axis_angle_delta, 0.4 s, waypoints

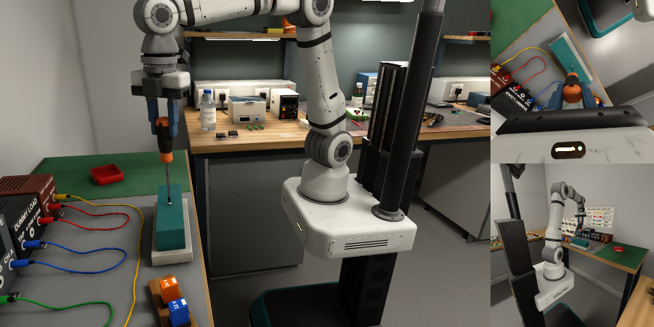R 527 182 265, 0 0 -100, -90 43 0, 31. Base. Camera 478 882 481, -17 -90 -39, -98 17 2

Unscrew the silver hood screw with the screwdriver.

position: -0.1 0.0 -0.8; rotation: -0.01 0.00 -1.00 18.2; gripper: 2.1
base: 0.0 0.0 0.0
